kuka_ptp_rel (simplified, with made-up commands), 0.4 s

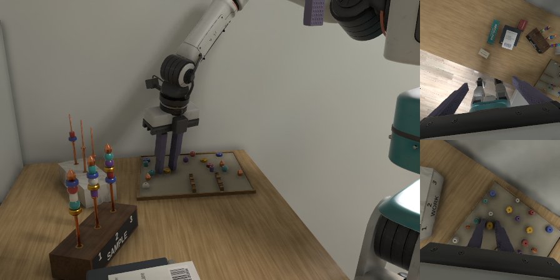R joints 30 109 -75 107 -104 48 -73, 219 -634 22, -2 -26 -97, -100 8 0, 28. L joints 130 2 -92 77 -50 98 -103, 370 -51 403, 0 0 -100, 0 -100 0, 128. Torso joints 382. Base. Camera 770 158 416, -63 -71 -32, -75 66 0

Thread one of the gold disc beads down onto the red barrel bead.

R: PTP_REL {A1 -0.03, A2 -0.07, A3 0.03, A4 -0.02, A5 -0.01, A6 0.06, A7 0.02}
R: GRIP(13.6)
